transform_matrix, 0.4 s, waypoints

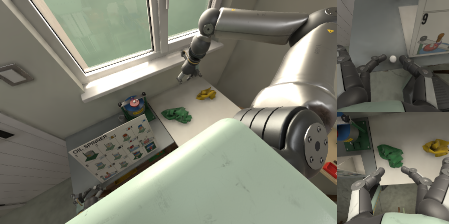R 500 -404 392, 25 0 -97, -1 -100 0, 37, tips 0 -28 145, 23 102 129, 0 26 146, -23 102 129. L 341 347 26, 73 -8 -68, -16 -98 -6, 28, tips 0 24 145, 23 -101 131, 0 -22 147, -23 -103 129. Base. Camera 112 -38 844, 46 -30 -84, -54 -84 0
right matrix: 0.967 -0.012 0.254 0.500 -0.011 -1.000 -0.005 -0.404 0.254 0.002 -0.967 0.392; gripper: 0.037; thumb: 0.000 -0.028 0.145; index: 0.023 0.102 0.129; middle: 0.000 0.026 0.146; ring: -0.023 0.102 0.129
left matrix: 0.665 -0.163 0.729 0.341 -0.155 -0.985 -0.078 0.347 0.730 -0.061 -0.681 0.026; gripper: 0.028; thumb: 0.000 0.024 0.145; index: 0.023 -0.101 0.131; middle: 0.000 -0.022 0.147; ring: -0.023 -0.103 0.129
base: 0.000 0.000 0.000

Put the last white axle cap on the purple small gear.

right matrix: 0.967 -0.012 0.254 0.500 -0.011 -1.000 -0.004 -0.404 0.254 0.001 -0.967 0.392; middle: 0.000 0.027 0.146; ring: -0.023 0.102 0.130
left matrix: 0.665 -0.163 0.728 0.340 -0.155 -0.985 -0.079 0.346 0.730 -0.061 -0.681 0.016; thumb: 0.000 0.023 0.145; index: 0.023 -0.103 0.129; ring: -0.023 -0.103 0.128
